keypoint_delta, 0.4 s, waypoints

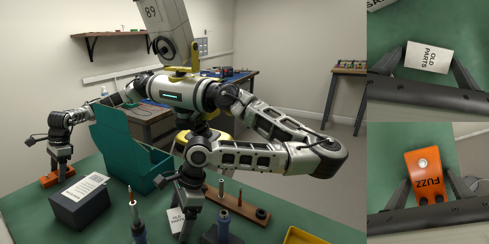R -501 447 622, -20 95 -22, -75 0 67, 72. L -42 453 398, -29 95 -8, -27 0 96, 95. Base. Camera 467, -3 39 92, 100 6 0

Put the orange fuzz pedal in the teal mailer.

R500499500496501504505501496 L500500500501500494498500506 B500500500
